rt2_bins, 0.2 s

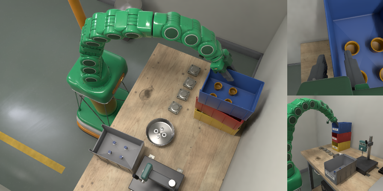R 777 133 1237, 65 -1 -76, 3 -100 4, 33. Camera 786 -539 2417, -24 32 -91, 89 46 -8

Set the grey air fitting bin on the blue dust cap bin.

0 128 128 128 128 128 128 165
